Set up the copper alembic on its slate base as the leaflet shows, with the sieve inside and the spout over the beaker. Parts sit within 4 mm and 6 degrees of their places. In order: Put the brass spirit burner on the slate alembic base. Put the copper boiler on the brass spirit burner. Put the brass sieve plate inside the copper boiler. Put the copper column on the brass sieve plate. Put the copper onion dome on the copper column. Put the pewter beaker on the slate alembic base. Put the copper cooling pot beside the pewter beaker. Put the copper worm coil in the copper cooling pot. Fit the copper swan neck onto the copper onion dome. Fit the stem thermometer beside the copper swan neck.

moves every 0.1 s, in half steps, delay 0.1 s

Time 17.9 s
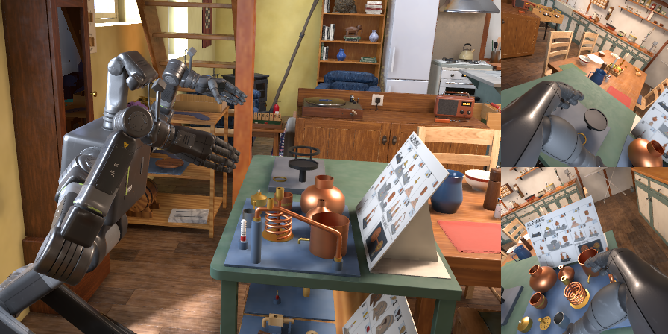C518 R481587545533552579592501460096t515488623i521606624m504606625r487607622l472604602e412625479 L487580688565549442432503427096t515512623i521394624m504394625r487393622l472396602e414609752

hold
R500494500 L500494500e496494500
R498484501e485478498 L498484501e486482500
R497470499e476462496 L497470499e475464502
R497458499499500498500e475450497 L496460500e475452502
R497446499e481442500 L497448499499500498500e484444501
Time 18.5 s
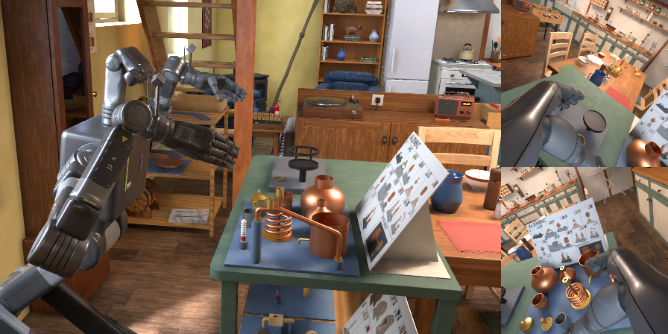C518 R480581545534552579592501460096t515488623i521606624m504606625r487607622l472604602e409618479 L486575688565549442432503427096t515512623i521394624m504394625r487393622l472396602e411603752

R500440500e487436501 L500438500e494440502
R503446501e489442502 L502446499e491440501
R504450500e489446502 L503452498e489442502
R504456500e489450502 L504454500e485444502
R502454499e489452502 L504452500e488444500
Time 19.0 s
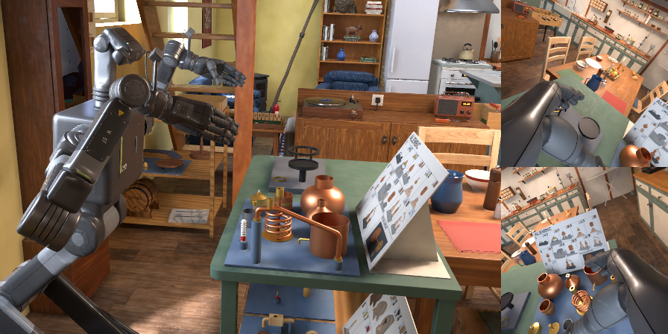C518 R480567545534552579592500460096t515488623i521606624m504606625r487607622l472604602e406603479 L486561688565548442432503427096t515512623i521394624m504394625r487393622l472396602e409588752

R502456499e492454503 L503456501e489446502
R504452500e495450503 L502452499e494446502
R504452500e497450502 L504452500e496444500
R504454500e494450502 L504452500501500502500e493444500
R504462500501500502500e494458502 L504462500e491450501
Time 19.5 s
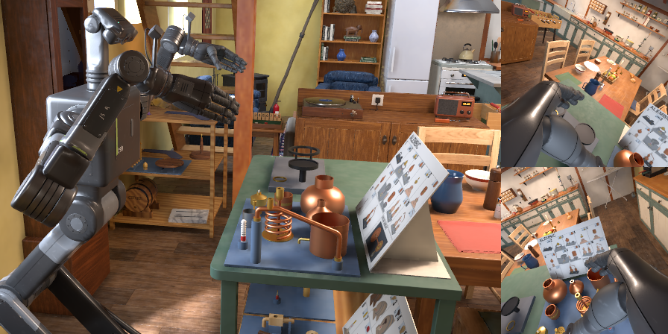C518 R480556545534552579592500460096t515488623i521606624m504606625r487607622l472604602e404591480 L486549689565549442432503427096t515512623i521394624m504394625r487393622l472396602e407574752

R503460498e496456500 L503460498e491450501
R504462500e497460502 L503460498e493456500
R504460500e497458502 L504462500e493454500
R504462500e491458501 L504462500e479448501
R503470498e483458499 L504470500e464440499
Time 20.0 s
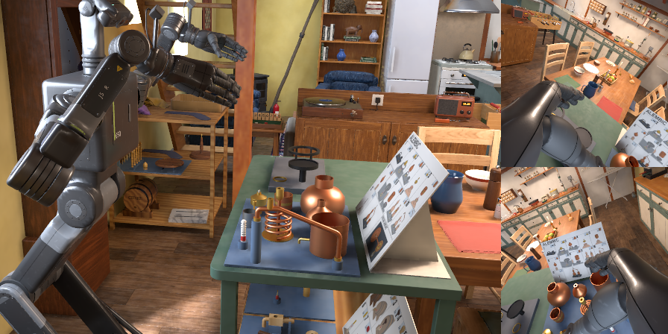C518 R481546545533552579592501460096t515488623i521606624m504606625r487607622l472604602e403580480 L487539688565549442432503427096t515512623i521394624m504394625r487393622l472396602e405562753

R502482499e487470499 L503480498e468454499
Re494488499 L502492499e482476497
hold
hold
hold
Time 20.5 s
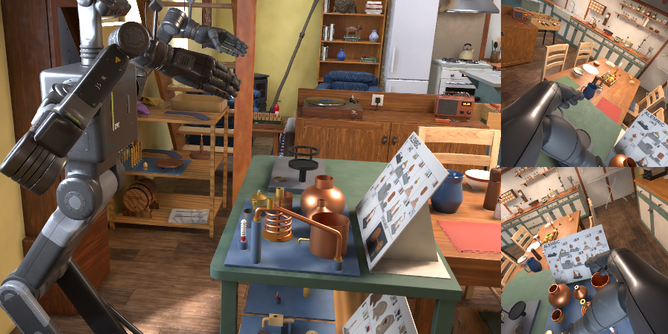C518 R481544545533552579592501460096t515488623i521606624m504606625r487607622l472604602e401577480 L487537688565549442432503427096t515512623i521394624m504394625r487393622l472396602e400556752

B501498501
B507489506
B516476513
B524464518
B527458521
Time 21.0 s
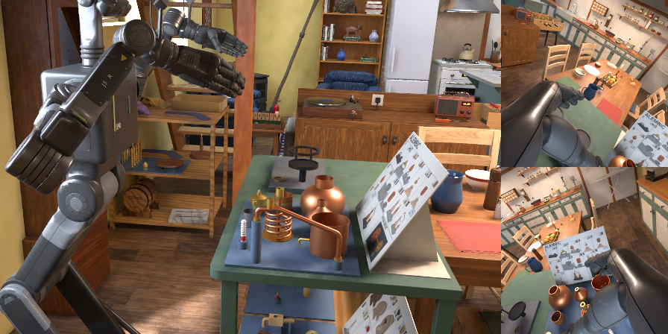C518 R487544540531552579593501463096t515488623i521606624m504606625r487607622l472604602e410577471 L488537684567549444434503424096t515512623i521394624m504394625r487393622l472396602e402557743

B526460520
R500498500 B521468516
B512481510
hold
hold
